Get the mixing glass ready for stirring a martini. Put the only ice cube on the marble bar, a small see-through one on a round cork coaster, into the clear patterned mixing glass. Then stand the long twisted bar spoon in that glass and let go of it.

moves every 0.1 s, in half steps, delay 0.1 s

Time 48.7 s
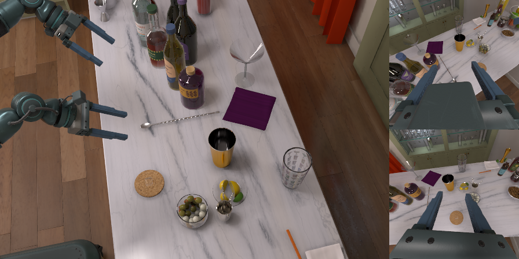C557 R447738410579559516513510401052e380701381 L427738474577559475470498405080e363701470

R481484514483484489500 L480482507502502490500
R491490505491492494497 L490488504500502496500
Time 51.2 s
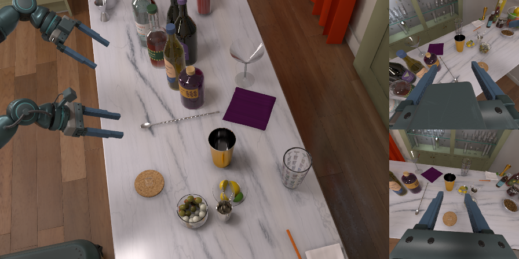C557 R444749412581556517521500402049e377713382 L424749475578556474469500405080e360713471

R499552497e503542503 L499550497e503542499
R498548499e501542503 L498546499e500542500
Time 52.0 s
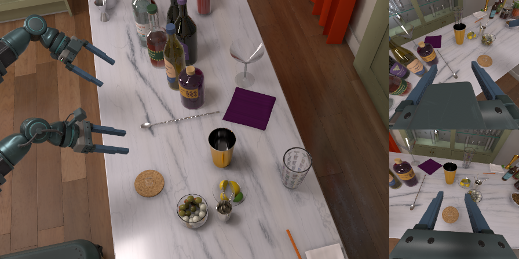C557 R444768412580558517521500402049e377733382 L424768475578557475469500405080e360733471

R498544499e499542502 L498544499e500542500
R498544499e501542503 L498544499e500542500
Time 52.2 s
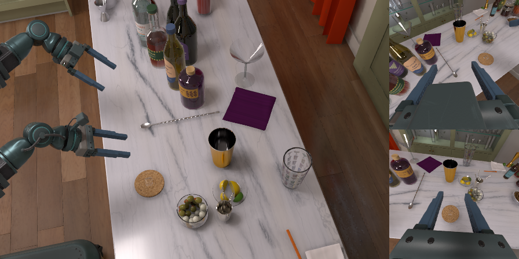C557 R444774412580557517521500402049e377738382 L424774475578557475469500405080e360738471

R499548497e501542503 L499546497e500542500
R499548497e502542501 L499546497e501542498
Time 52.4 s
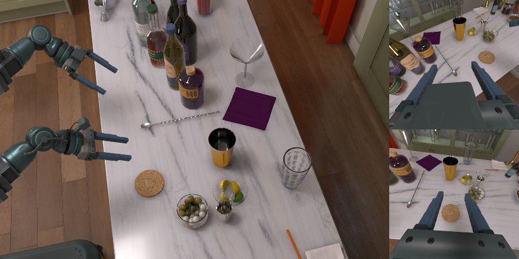C557 R444779412580557517521500402049e377743382 L424779475578557474469500405080e360743471

R499548497e501542503 L499546497e500542500
R498548499e501542503 L498548499e500542500
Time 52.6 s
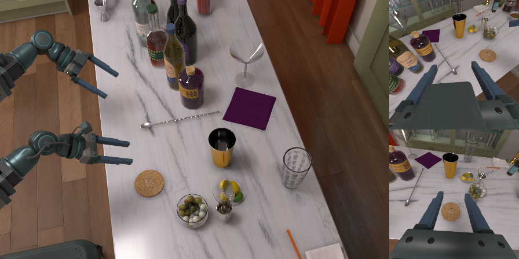C557 R444785412580558517521500402049e377748382 L424784475578557474469500405080e360748471

R499548497e501542503 L498546499e500542500
R501548498e501542503 L499546497e500542500
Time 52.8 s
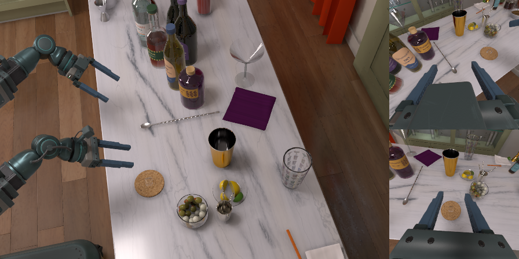C557 R444788412580558517521500402049e377753382 L424788475578557475469500405080e360753471

R501546498e501542503 L499546497e501542498
R498544499e499542502 L499544497e500542500
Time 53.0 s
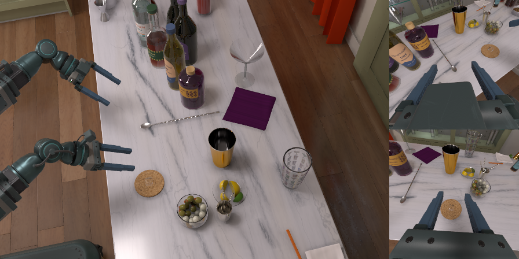C557 R444793412580558517521500402049e377758382 L424793475578557474469500405080e360758471

R498548499e499542502 L498546499e500542500
R499546497e502542501 L498546499e500542500
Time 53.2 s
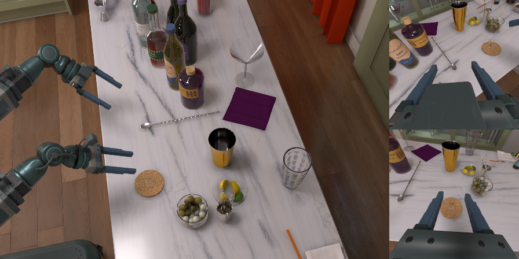C557 R444799413580558517521500402049e377763382 L424799475578557475469500405080e360763471

R499546497e500542500 L501546498e500542500
R499546497e499542502 L501544498e500542500
